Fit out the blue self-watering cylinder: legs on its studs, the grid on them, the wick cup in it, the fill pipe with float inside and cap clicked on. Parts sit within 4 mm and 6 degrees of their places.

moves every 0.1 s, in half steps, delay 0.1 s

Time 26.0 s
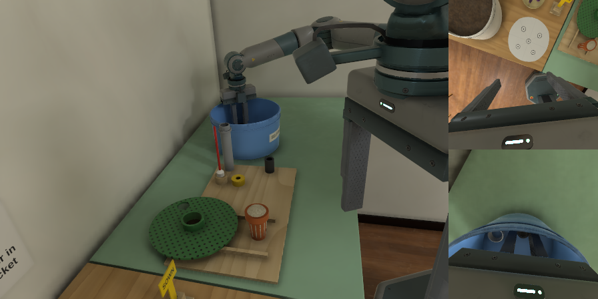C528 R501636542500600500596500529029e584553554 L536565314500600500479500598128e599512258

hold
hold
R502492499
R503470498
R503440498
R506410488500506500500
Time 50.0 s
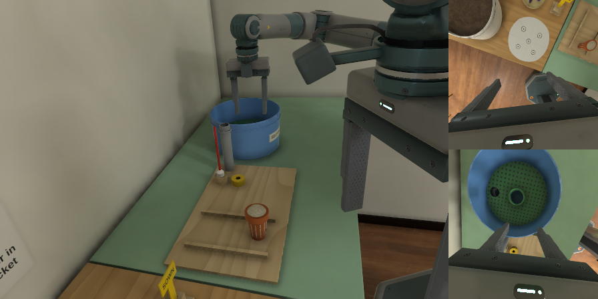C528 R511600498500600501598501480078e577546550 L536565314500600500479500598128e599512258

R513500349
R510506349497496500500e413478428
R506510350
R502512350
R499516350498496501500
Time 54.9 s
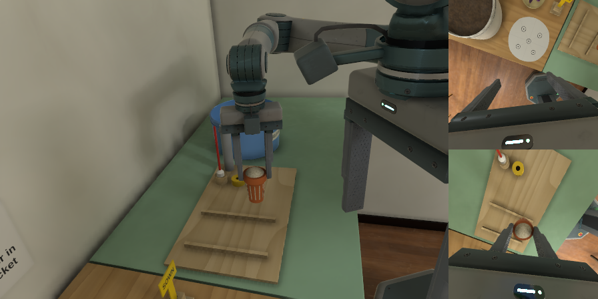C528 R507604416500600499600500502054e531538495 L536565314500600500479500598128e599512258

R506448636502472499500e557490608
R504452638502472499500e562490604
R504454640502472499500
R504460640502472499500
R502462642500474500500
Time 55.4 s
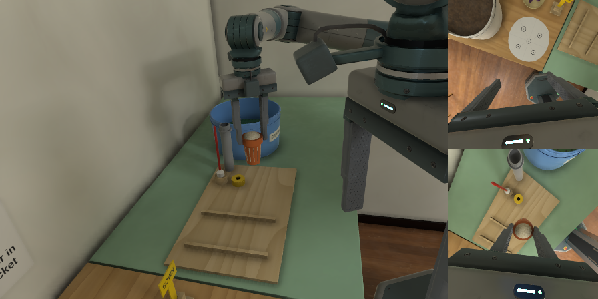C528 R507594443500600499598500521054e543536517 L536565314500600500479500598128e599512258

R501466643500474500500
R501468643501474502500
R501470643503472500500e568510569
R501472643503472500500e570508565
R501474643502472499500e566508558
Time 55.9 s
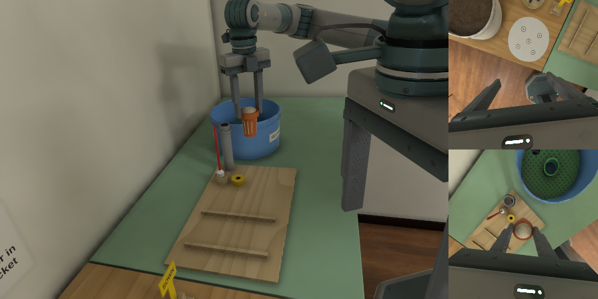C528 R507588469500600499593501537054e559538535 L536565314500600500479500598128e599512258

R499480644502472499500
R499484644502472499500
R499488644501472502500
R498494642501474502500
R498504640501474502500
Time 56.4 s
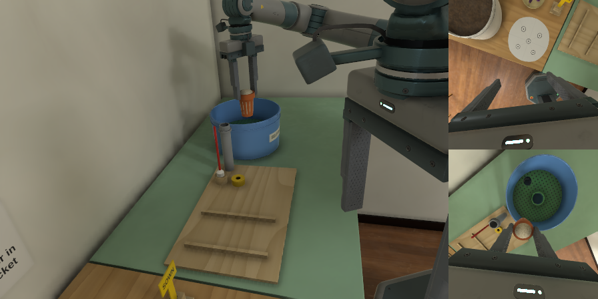C528 R507584500500600499583500556054e573541546 L536565314500600500479500598128e599512258

R498512630503476500500
R500516603503482500500
R502516572
R503510540
R501506522
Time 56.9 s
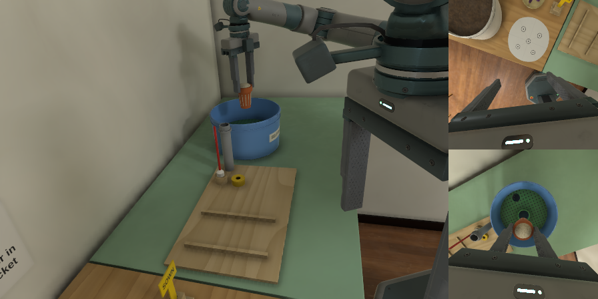C528 R507587522500600499575500567054e582545552 L536565314500600500479500598128e599512258

hold
hold
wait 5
R504496495
hold
hold
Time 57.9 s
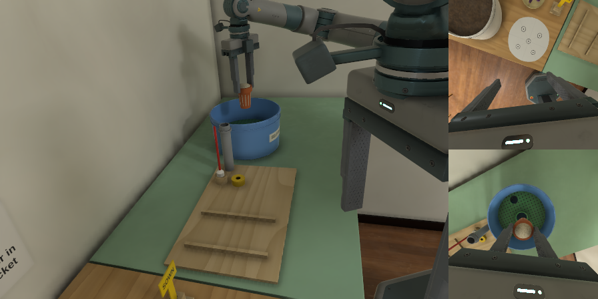C528 R507588524500600500574500567054e583546553 L536565314500600500479500598128e599512258

hold
hold
R498520494
R494546492
R494584492
R498608494e508516504
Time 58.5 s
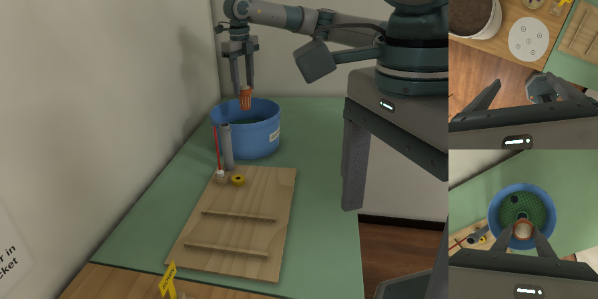C528 R506590523500600500574500567054e583546553 L536565314500600500479500598128e599512258

R500622497
R503620500
R504600499
R504578499
R503556498
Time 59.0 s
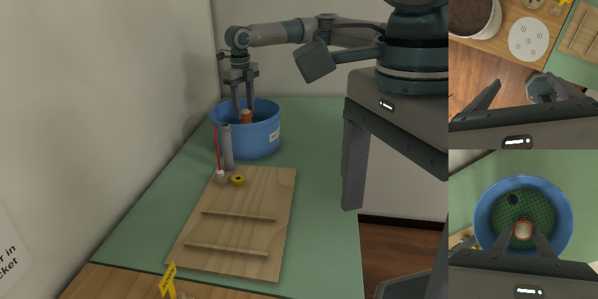C528 R505611523501600500574499567054e585550554 L536565314500600500479500598128e599512258

R502542499
R502526499
R502512499
hold
hold
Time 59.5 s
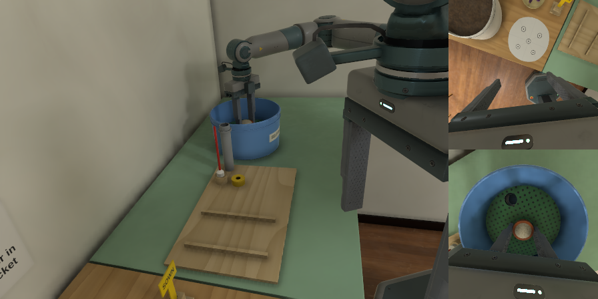C528 R506622523500600500574500567054e585552554 L536565314500600500479500598128e599512258

hold
R502498499
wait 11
R502498499500500500518
hold
hold
hold
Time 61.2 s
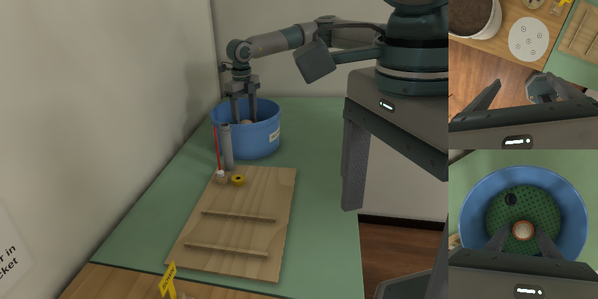C528 R505622523500600500574500567072e585552554 L536565314500600500479500598128e599512258

R503494498
R503474498
R503452498
R499424486
R494408469500500500488
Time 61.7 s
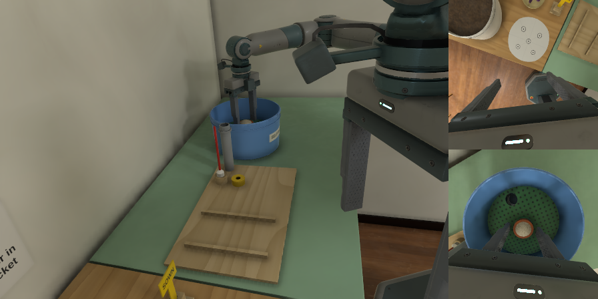C528 R506618523500600500574500567072e585551554 L536565314500600500479500598128e599512258

R485404444
R477408420
R468420401
R464430389
R460442382e418466442
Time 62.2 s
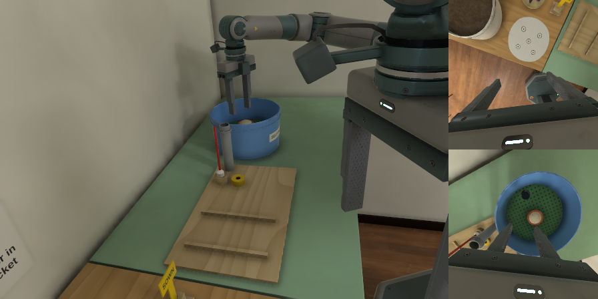C528 R501601510500600500574500567060e577547550 L536565314500600500479500598128e599512258

R458454379e415466434
R456468380e417468430
R458480382
R465492401
R476500425
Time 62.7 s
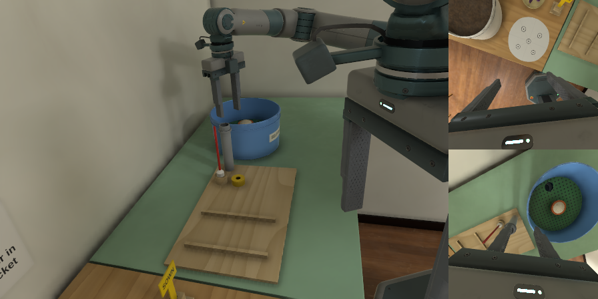C528 R492593487501600500574499567060e561541537 L536565314500600500479500598128e599512258

R486504455
R493502478
hold
hold
hold
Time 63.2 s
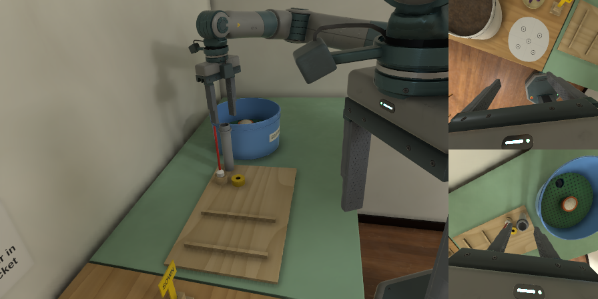C528 R489594479500600500574500567060e555540531 L536565314500600500479500598128e599512258

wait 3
R503498500
hold
hold
R502514499
R502530496
R502542496
R500540497
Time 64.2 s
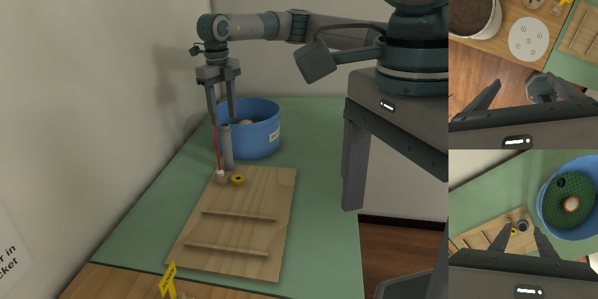C528 R489597479500600500574500567060e555541532 L536565314500600500479500598128e599512258

R502528499
hold
hold
R502498499500500500460
R502498499500500500460
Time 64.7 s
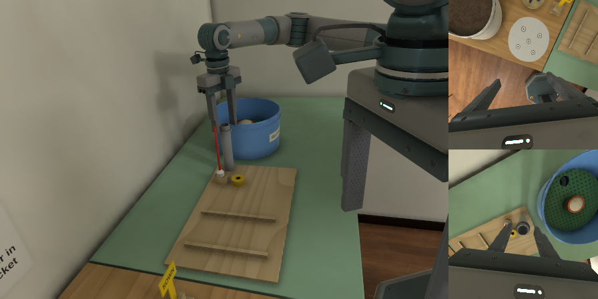C528 R489602479500600500574500567060e555543532 L536565314500600500479500598128e599512258

R502498499500500500460
R502498499500500500490
R502494499500500500490
R502470499500500500490
R503440500
R504404502
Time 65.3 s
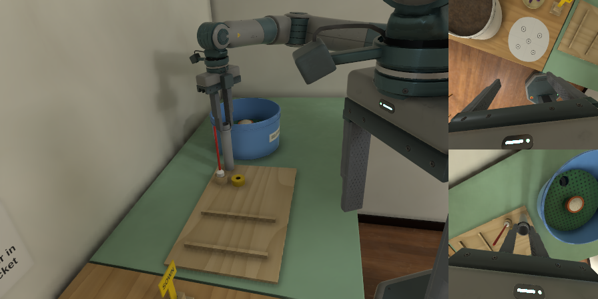C528 R489601479501600500574499567031e554543532 L536565314500600500479500598128e599512258

R504380505
R502368516e495446484
R501366527e503440488
R499372548e511428492
R498382567e524422499
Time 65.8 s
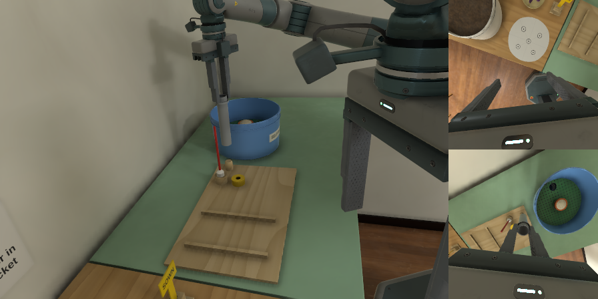C528 R488577481501600500574500567031e554535530 L536565314500600500479500598128e599512258

R497406592501500502500e534426509
R496432611e538446517
R495468625
R492500632
R490532628
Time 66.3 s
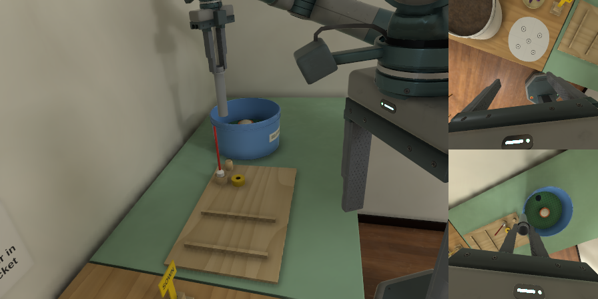C528 R488562499500600499574500567031e561522532 L536565314500600500479500598128e599512258

R491554623
R494570610
R496576596
R499570574
R498556550
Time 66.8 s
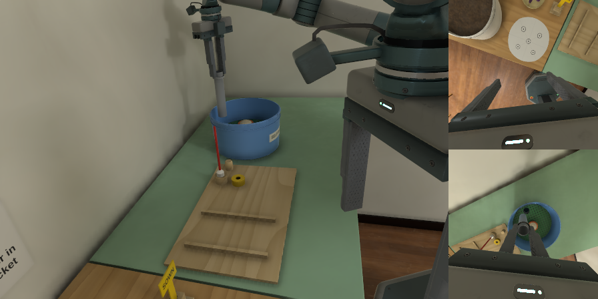C528 R486574524500600500574500567031e566529539 L536565314500600500479500598128e599512258

R501534527
hold
hold
hold
hold
hold
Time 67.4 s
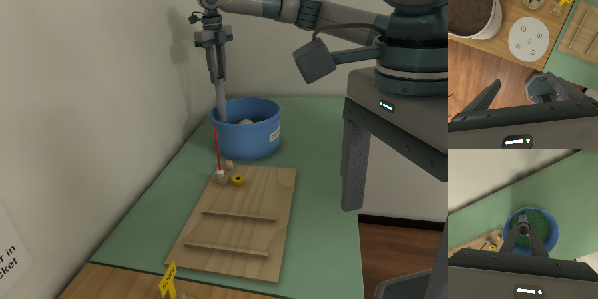C528 R485580529500600500574500567031e567533541 L536565314500600500479500598128e599512258

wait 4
R504520495
R505542494
R505554494
R503548498
R503538498
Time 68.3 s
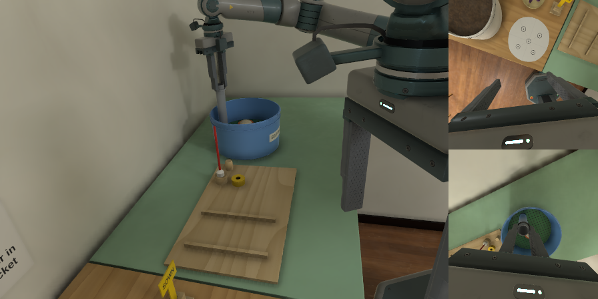C528 R485585529500600500574500567031e568535542 L536565314500600500479500598128e599512258

R503532498e501504502
R503538498e501508502
R502544499
R503548500
R503546500
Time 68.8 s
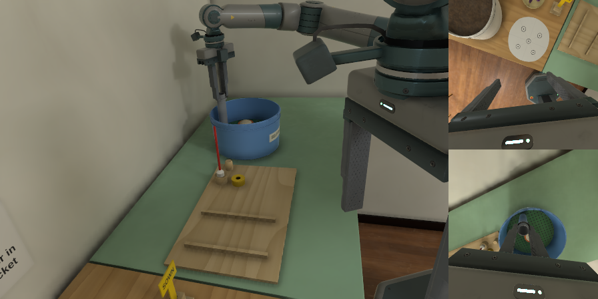C528 R486594529500600500574500567031e569538543 L536565314500600500479500598128e599512258

R503540500
R503534498
R503522498
hold
hold
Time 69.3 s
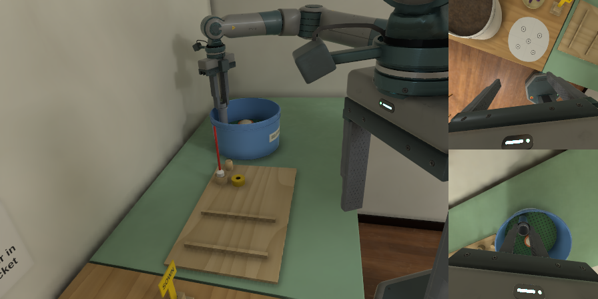C528 R486602529500600500574500567031e570541544 L536565314500600500479500598128e599512258

hold
R502500499500500500517
hold
hold
hold
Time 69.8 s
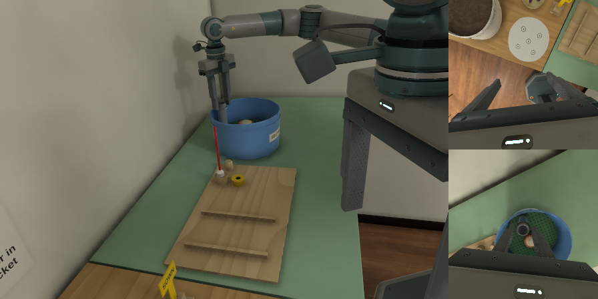C528 R485603529500600500574500567048e569541544 L536565314500600500479500598128e599512258

R503484498
R503462498
R504440482
R502426456
R503426422
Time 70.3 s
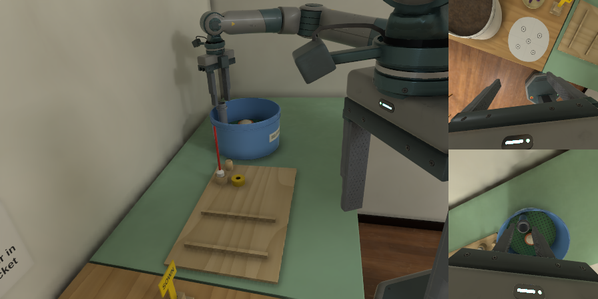C528 R485599528500600500574500567048e569540544 L536565314500600500479500598128e599512258

R502434393e469464469
R501448373500500500484
R501460363
R501472359
R499478357
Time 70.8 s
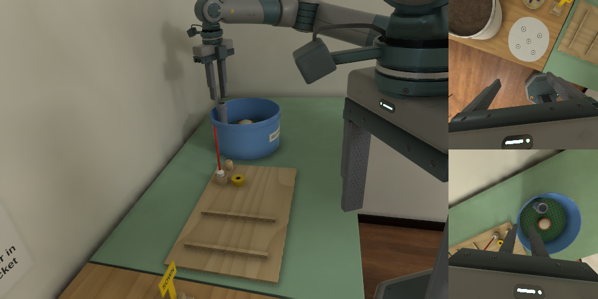C528 R485587506500600501574500567032e564534539 L536565314500600500479500598128e599512258

R498486356e444474440
R497492354e443474435
R495500355e442478431
R493506359e441484426
R494508376
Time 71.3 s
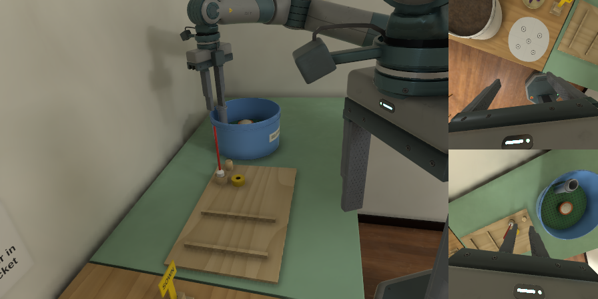C528 R484585480500600501574500567032e554529528 L536565314500600500479500598128e599512258

R498508401
R500504434
R502500463
hold
hold
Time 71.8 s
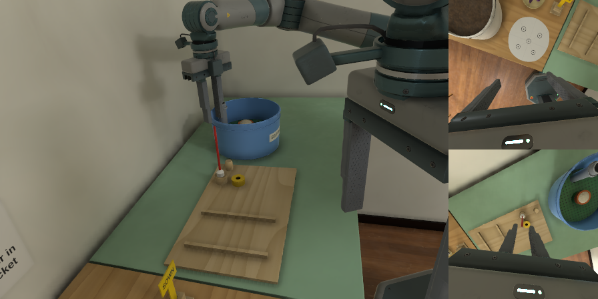C528 R483586461500600500574500567032e546527518 L536565314500600500479500598128e599512258

R502500499
hold
hold
hold
R502520499
R500544500
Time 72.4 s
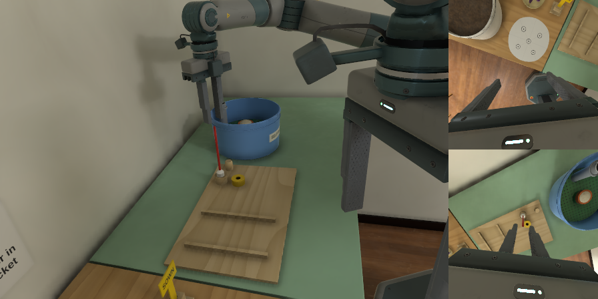C528 R483587461500600500574500567032e546527518 L536565314500600500479500598128e599512258

R500560500
R500560500
R502540499
hold
hold
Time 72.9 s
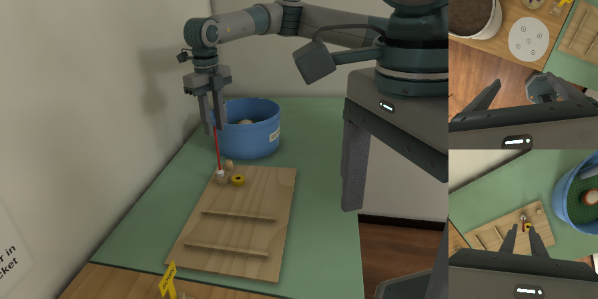C528 R482597461500600500574500567032e545532518 L536565314500600500479500598128e599512258

R503500500500500500468
hold
hold
hold
R502494499
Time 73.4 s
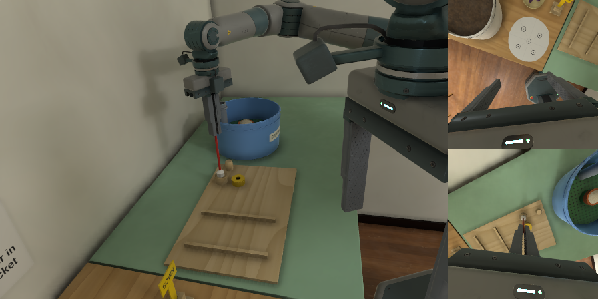C528 R482597461500600500574500567006e545532518 L536565314500600500479500598128e599512258

R502470499
R503440500e501474492
R501408514e507458492
R501388532
R499386558
R497392582
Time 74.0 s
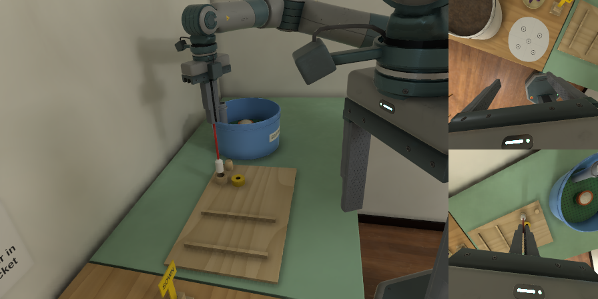C528 R482586463500600500574500567006e547527518 L536565314500600500479500598128e599512258

R499406604
R500416616
R502424622
R505428625e532482529
R507434628e532478526
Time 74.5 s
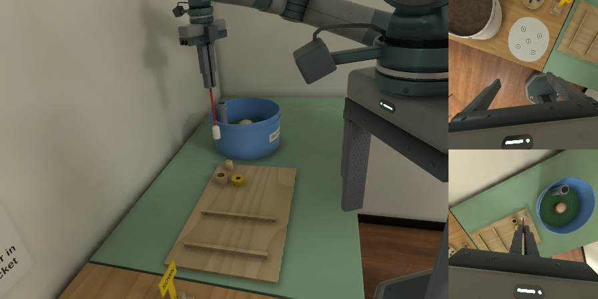C528 R481569480500600500574500567006e553522524 L536565314500600500479500598128e599512258

R509438631e535470523
R512442632e533470520
R515446632e533466517
R515454632e528472514
R516462626
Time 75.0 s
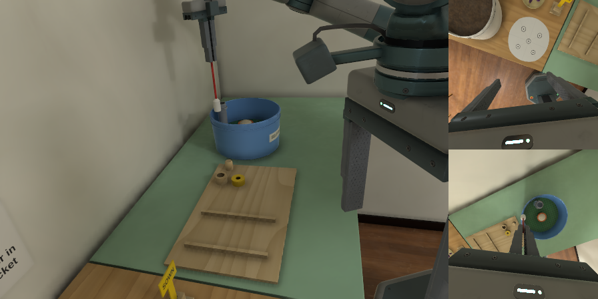C528 R483556505500600499574500567006e560517529 L536565314500600500479500598128e599512258

R513474603
R510484576
R507492545
R504494525
hold
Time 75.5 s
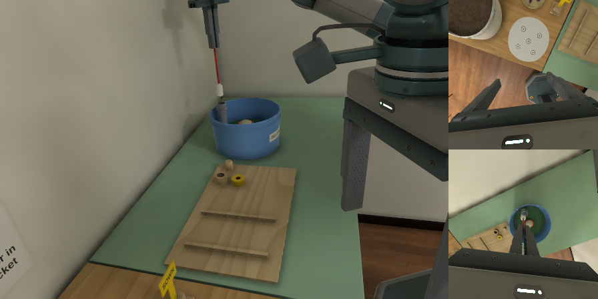C528 R485550528500600500574500567006e564515532 L536565314500600500479500598128e599512258

hold
hold
hold
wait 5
R504518495
R504538495
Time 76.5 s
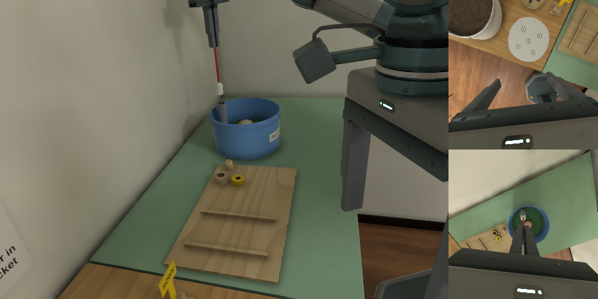C528 R485550529500600500574500567006e564515532 L536565314500600500479500598128e599512258

R504548495
R503544498
R503538498
R503536498
R503550498
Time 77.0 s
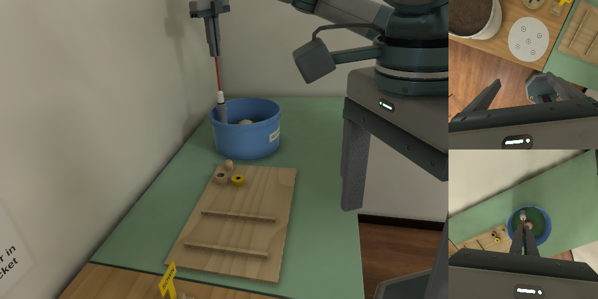C528 R485558529500600500574500567006e565519535 L536565314500600500479500598128e599512258

R502568499
R503596500e509538521
R502614499
R503626498
R503626498498500501500
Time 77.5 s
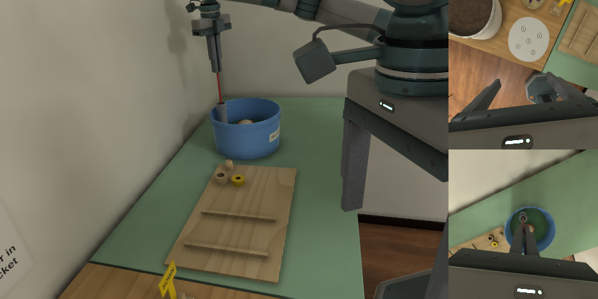C528 R485573529500600501574499567006e567526539 L536565314500600500479500598128e599512258

R503610498
R504590499
R504568499
R503548498
R503528498
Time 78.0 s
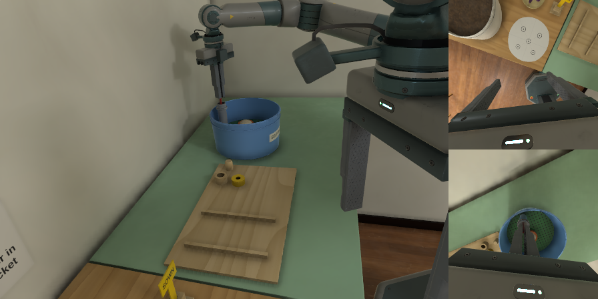C528 R485595529500600500574500567006e569535543 L536565314500600500479500598128e599512258

hold
hold
hold
hold
R502498499
hold
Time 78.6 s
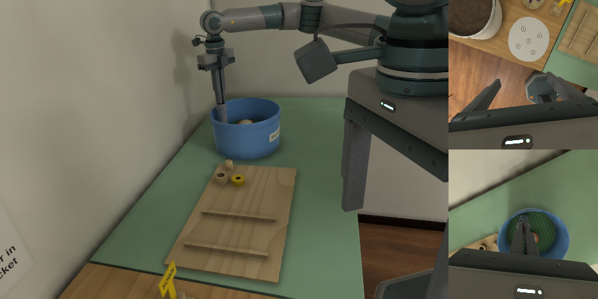C528 R485598529500600500574500567006e569536543 L536565314500600500479500598128e599512258

hold
hold
hold
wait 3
R502496499500500500517
hold
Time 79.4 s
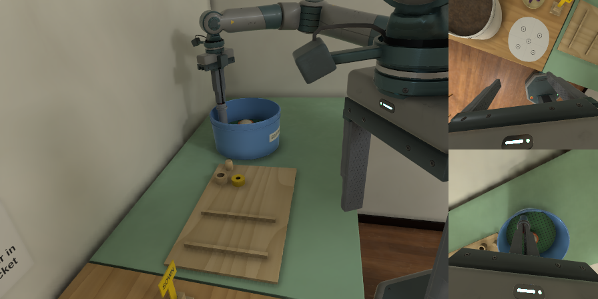C528 R485598529500600500574500567006e569536543 L536565314500600500479500598128e599512258

hold
hold
hold
R503482498
R503460498
R504438492
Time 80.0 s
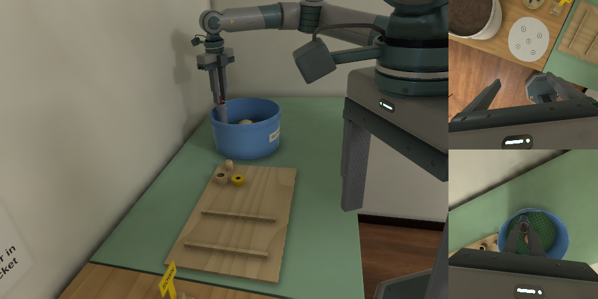C528 R485598529500600500574500567023e569536543 L536565314500600500479500598128e599512258

R507428480
R511438452
R516456415
R521482386
R522504367500500500540e480486480
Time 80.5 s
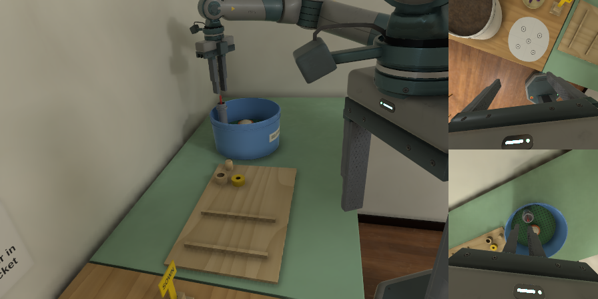C528 R486587520500600500574500567023e569532542 L536565314500600500479500598128e599512258

R524526363e476490478
R524540363e469492473
R525552368
R525562371
R524572376
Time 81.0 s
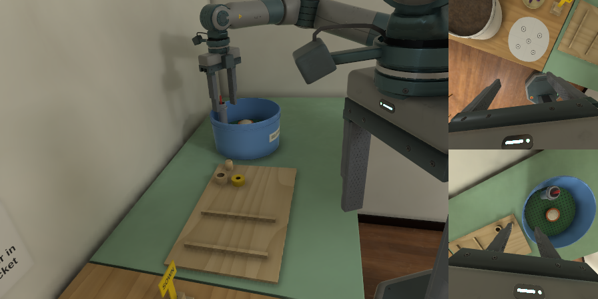C528 R490592496500600501574500567063e564530538 L536565314500600500479500598128e599512258

R522580380
R521588386e453512458
R519594390
R520598397
R519600405
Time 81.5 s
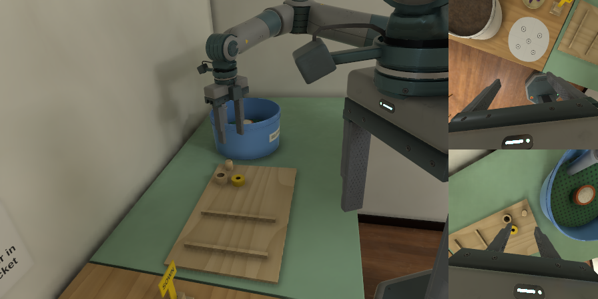C528 R494610471500600501574499567063e555532531 L536565314500600500479500598128e599512258

R516588422
R512570440
R507546462
R505524481
hold
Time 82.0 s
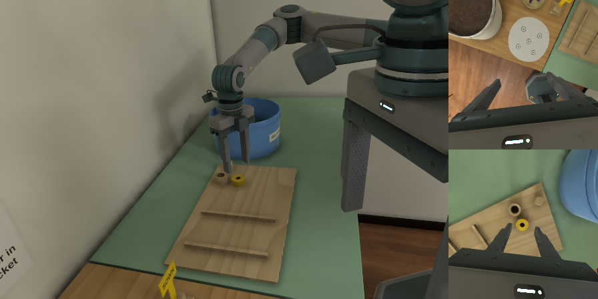C528 R496625458500600500574500567063e547538523 L536565314500600500479500598128e599512258

hold
R502498499
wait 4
R501498502
hold
hold
R501498502
hold
hold
R500524500
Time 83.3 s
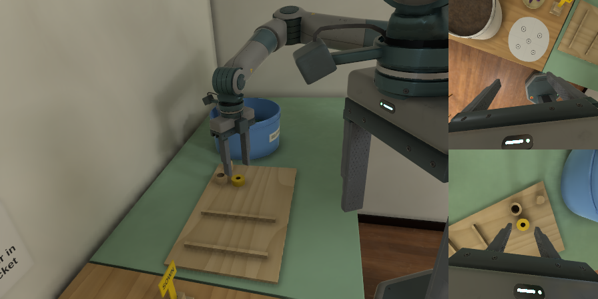C528 R496626457500600500574500567063e547538522 L536565314500600500479500598128e599512258

R500548500e489516488
R500566500
R500564500
R503544500
hold
